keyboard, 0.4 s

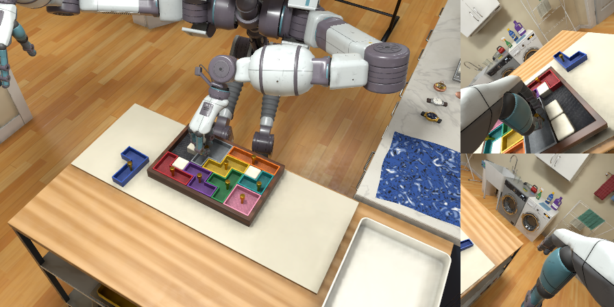R -587 776 981, 0 100 0, -27 0 -96, 119, tips 21 -14 152, 30 130 154, 6 130 155. L -60 1022 911, 8 100 -3, 50 -1 86, 6, tips 20 -43 154, 33 -67 154, 9 -73 154. Base. Camera 1092, 1 76 65, 100 -2 0

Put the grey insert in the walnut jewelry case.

L> a8 r22 s2 q3 z15 thumb 1 8 0 index 0 -12 0 middle 0 -9 0
